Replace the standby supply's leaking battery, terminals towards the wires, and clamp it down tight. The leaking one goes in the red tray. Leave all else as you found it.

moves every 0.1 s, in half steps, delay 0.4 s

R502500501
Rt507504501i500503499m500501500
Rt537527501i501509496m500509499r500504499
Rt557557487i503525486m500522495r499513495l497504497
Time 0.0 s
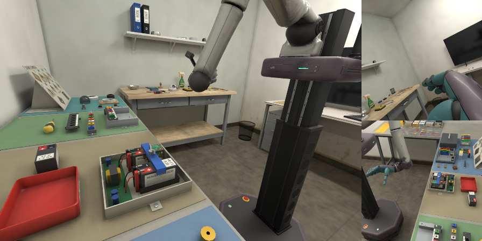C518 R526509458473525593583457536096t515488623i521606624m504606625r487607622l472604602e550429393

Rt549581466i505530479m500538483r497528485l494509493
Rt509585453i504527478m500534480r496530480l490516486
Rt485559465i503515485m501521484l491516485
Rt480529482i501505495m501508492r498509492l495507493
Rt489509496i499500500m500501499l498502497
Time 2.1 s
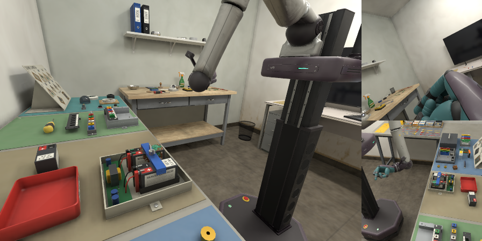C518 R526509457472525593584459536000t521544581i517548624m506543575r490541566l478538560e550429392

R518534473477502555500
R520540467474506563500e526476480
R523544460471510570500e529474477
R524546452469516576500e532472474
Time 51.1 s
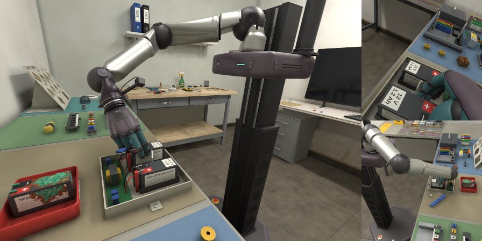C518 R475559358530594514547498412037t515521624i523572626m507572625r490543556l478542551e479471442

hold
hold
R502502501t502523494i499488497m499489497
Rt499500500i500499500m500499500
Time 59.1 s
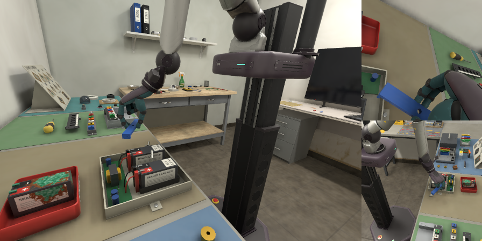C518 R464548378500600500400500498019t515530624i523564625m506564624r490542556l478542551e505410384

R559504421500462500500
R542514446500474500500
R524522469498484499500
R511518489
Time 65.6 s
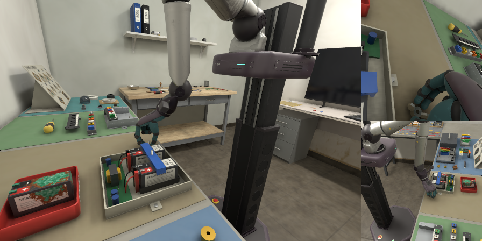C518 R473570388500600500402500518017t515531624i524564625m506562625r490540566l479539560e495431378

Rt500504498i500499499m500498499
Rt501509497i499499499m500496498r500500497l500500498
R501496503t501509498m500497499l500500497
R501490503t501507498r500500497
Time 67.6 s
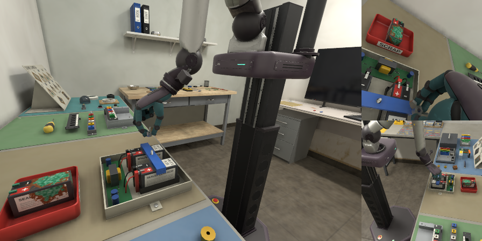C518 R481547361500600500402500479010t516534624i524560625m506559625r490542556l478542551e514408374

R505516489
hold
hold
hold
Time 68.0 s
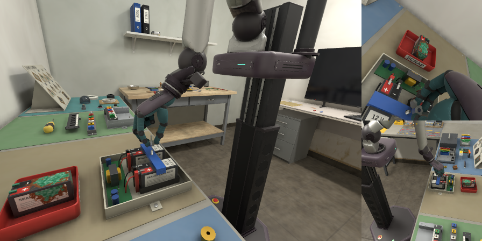C518 R484549351500600501407500464009t516535624i523560625m506558625r489543556l478542551e515410371

R502502505
R501504507
R501504507500498500500
R502504505t499508497m500496499
R501504503
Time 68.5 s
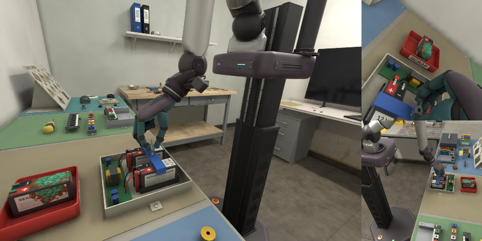C518 R484550350500600500407500464009t516535624i523560625m506558625r489543556l478542551e515411370

R501506503
hold
hold
hold
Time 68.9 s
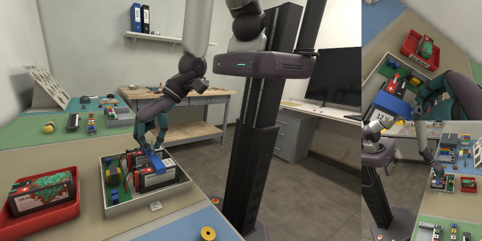C518 R484551350500600500407500463009t516535624i523560625m506558625r489543556l478542551e514412370

R501502503
R501506503
R502508501
R501506503500504500500
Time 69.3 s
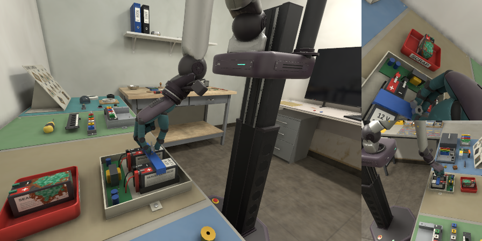C518 R484552350500600500407500463009t515535624i523560625m506558625r489543556l478542551e514413370

R501502503500516500500
R503500503500530500500e522502474
R501500503500540500500
R501500503500544500500
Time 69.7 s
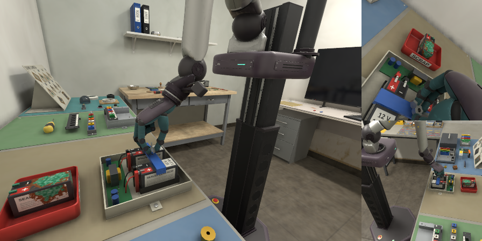C518 R484553350500600500407500463009t515535624i523560625m506558625r489543556l478542551e513414369

R501500503500544500500
R501498503500544500500t502507498
R501498503500546500500
R501498503500544500500t502505499i500497500m500497499
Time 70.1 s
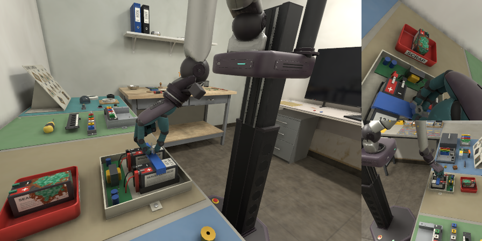C518 R484553350500600500403500477009t514535624i523560625m506559625r489543556l478542551e516414366

R501498503500530500500t501502500i500499500m500499500
R501496503t500499500i500501500m500501500
R501494503t500497500i500504500m500503500
R501490503t500495500i500506500m500505500
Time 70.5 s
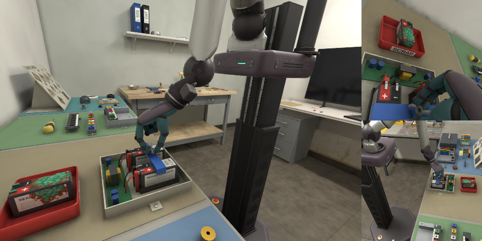C518 R484553350500600500400500503009t513535624i523559625m506559625r489543556l478542551e523415360

R501478503499500502500t501494500i500507500m500507499r500500503l501498503
R498466504498500504500r500499504l500499503
R493464506497500512500t502497500m500503500r500498507l501498505
R488472508495500517500l500499503
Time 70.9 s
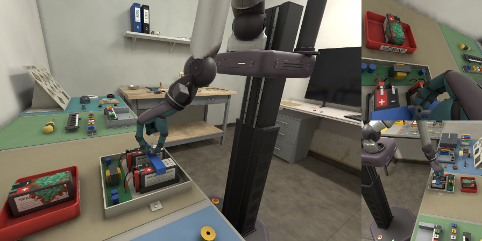C518 R484553350501600500401500516013t513533624i524560625m506561626r489543556l478542551e526415359

R484482508494500524500r500499505l500500503
R482488508494500526500r500500502l500500502
R482492508494500526500r500500502
R486494507493500521500l501500501
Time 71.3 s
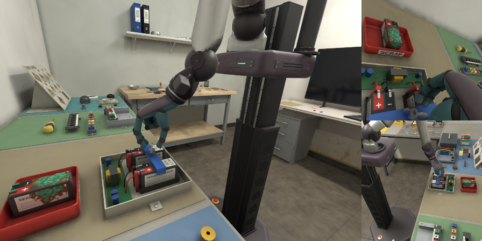C518 R483548350497600499401497517026t514527624i524567625m506568625r490541562l478540556e528411360

Rl501500501
hold
R499498502499500502500
hold
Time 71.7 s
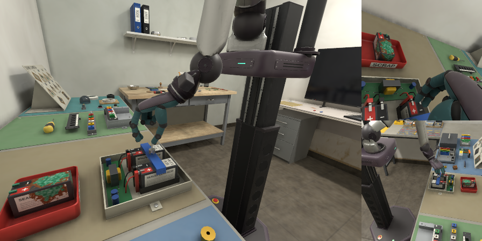C518 R480546351482598496403483517026t515526624i524567625m506568625r490540565l478540558e529414357

hold
Ri500501500
Rt515504501i501511501m500505502r500500501
Rt539524492i502536498m500526504r500500517l501498505
Rt549543477i503559485m500557496r497526548l497506529
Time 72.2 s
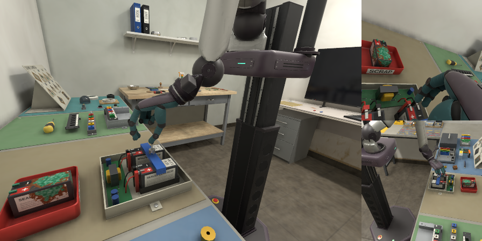C518 R479546351478597494404479517026t515526624i524567625m506568625r490540566l479540559e529415357

Rt534557462i501556475m499568482r493578545l487540544
Rt501556457i500535477m498555473r493597513l478576523
Rt489535472i500517485r496574483l483571498
Rt493513489i500505496m499506495r500525487l495537487
Rt500499501i497494507m499490508r501503497l500512490
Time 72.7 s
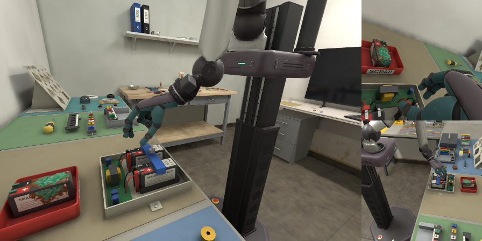C518 R479546351478597494404480517042t563557610i527617618m506612627r488552605l481542580e529415357

Rt498485510i491463525m499454522r501474514l502498502
Rt487472513i490431527m500412503r504431511l507462513
Rt475461506i495426515m502411464r506410476l515427496
Rt468461495i500444500m503446451r506434452l516433468
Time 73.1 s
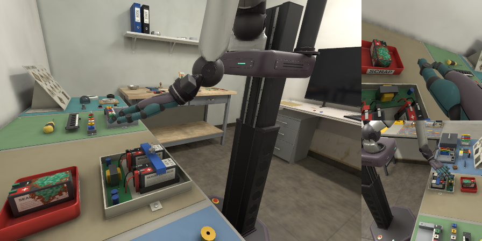C518 R479546351478597494404480517030t561600576i526641600m504650606r483639604l458616592e529415357

Ri501474497m502484468r503474455l505464460
Rt486484496i500493499l505492474
Rt495494497m500500495r500500493l503500490
R501502503t498498498i500498500
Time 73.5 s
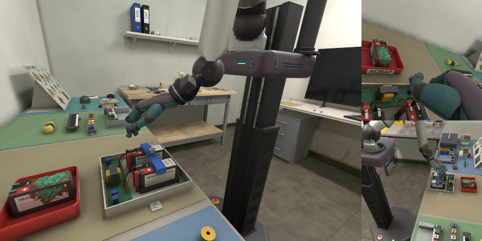C518 R479546351478597494404480517000t541567589i516566628m505550596r488551600l473558597e529415357

R504516500t499498498i501496499m500500498
R507532499r500500499l500500499
R510540506i500498499
R510536517
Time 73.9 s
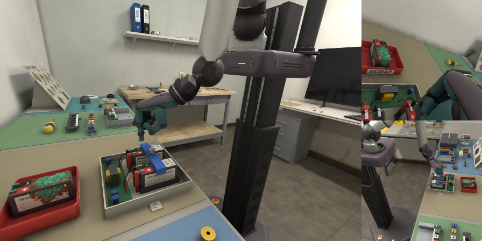C518 R479546351478597494404480517000t522546582i517552626m506544576r490540567l477538561e529415357

R520522530
R533510535i500499500
R547502522i500498499
R554500501i500499500
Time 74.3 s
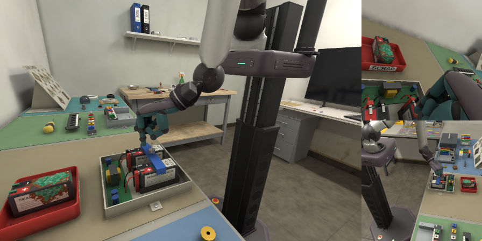C518 R480551351478597494404480517000t521544580i517548624m506544574r490540566l478539560e528420354

R547500476
R531498457i501495498
R504498450i501496499
R480500450i501497499
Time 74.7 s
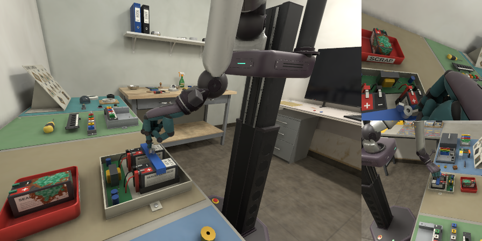C518 R485553355478597494404479517000t521544580i517550625m506544574r490540566l477539560e529421353

R457500469
R445498492i500498499
R450498522
R463498543i499502501
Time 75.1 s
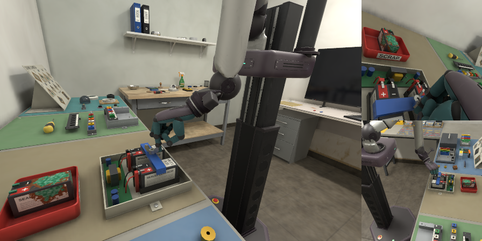C518 R490553350478597494404479517000t521544580i517548625m506544574r490540566l477539560e532421351

R488500556
R511500557i499505502
R535500545
R552500526i499503501e524500495
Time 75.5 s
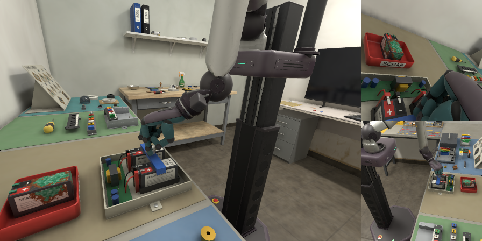C518 R481553347478597494404480517000t521544580i518543622m506544574r490540566l477539560e528422353

R557500498
R548500474
R526498454i500497499
R503500447
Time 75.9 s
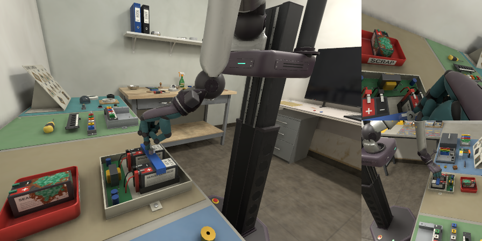C518 R482553354478597494404479517000t521544580i517548625m506544574r490540566l477539560e527422354

R476500453
R456498471i500497499
R444498498i500497499
R450500522i500498499
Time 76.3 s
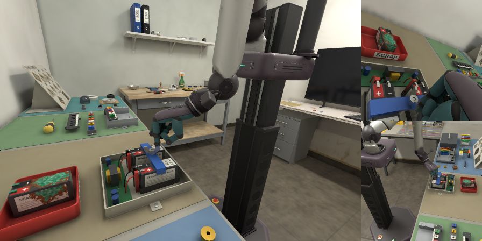C518 R490553351478597494404479517000t521544580i517552626m506544574r490540566l477539560e533422352

R467500543
R488500556
R516498554i499504502
R539500547i499503501
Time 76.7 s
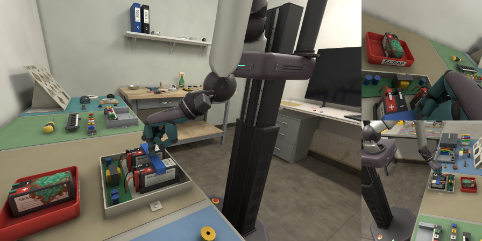C518 R484554346478597494404480517000t521544580i518545623m506544574r490540566l477539560e531422353

R554500522i500502501
R558500496i500502500
R545500469i499503501
R526500452
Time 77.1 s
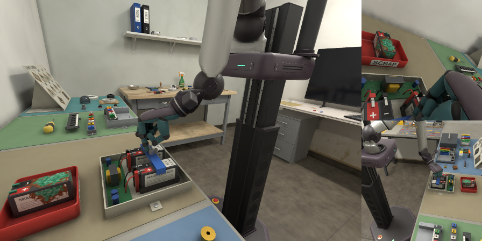C518 R481554354478597494404479517000t521544580i517546624m506544574r490540566l477539560e527422354

R497500449
R474500454i500498499
R454500474i500497499
R444498498
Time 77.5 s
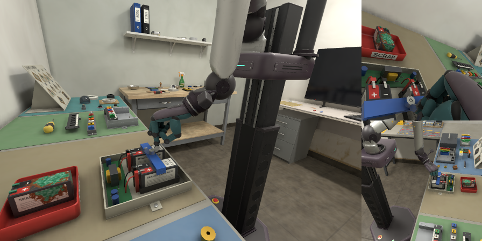C518 R489554353478597494404479517000t521544580i517550625m506544574r490540566l477539560e532422352

R452500528i500499500
R468500545i500501500
R494500556i499504501
R518498555i499503501
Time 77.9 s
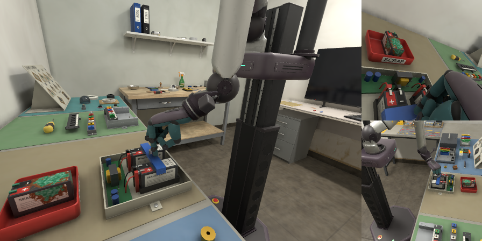C518 R485554346478597494404479517000t521544580i517546624m506544574r490540566l477539560e530422353

R541498541i499506502
R555498519i499504501
R557500489i499503500
R544500466
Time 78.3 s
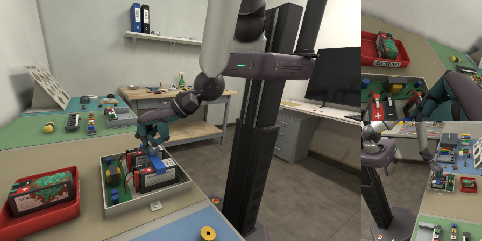C518 R480554352478597494404480517000t521543580i518545623m506544574r490540566l477539560e527422355

R520500452i500502500
R494500448
R469500459
R454500476
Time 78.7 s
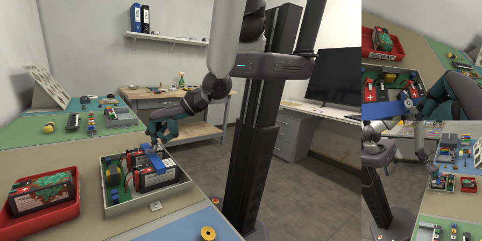C518 R487554355478597494404479517000t521544580i517549625m506544574r490540566l477539560e529422354

R446498504i499504501
R451498529i499504501
R473498549i499504501
R495498559
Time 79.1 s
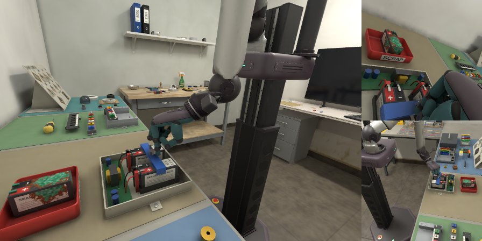C518 R487554346478597494404480517000t521544580i518546624m506544574r490540566l477539560e530423353

R520498552e503500497
R536498539i499505502e512500492
R545500521i499505502
R546500508i499504501
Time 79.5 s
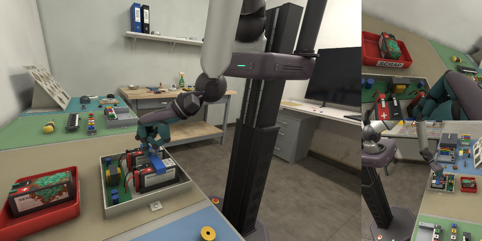C518 R480554349478597494404480517000t521543580i518545623m506544574r490540566l477539560e527423354

R536500496i499500500
R528500490i501495499
R521500491i501492498
Ri502489497
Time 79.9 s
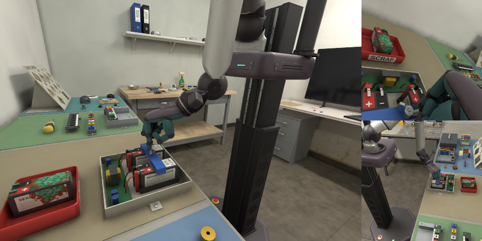C518 R485554355478597494404479517000t521544580i516554626m506544574r490540566l477539560e528423353

Ri502488497
R508500497i502487496
Ri502486496
Ri502485496
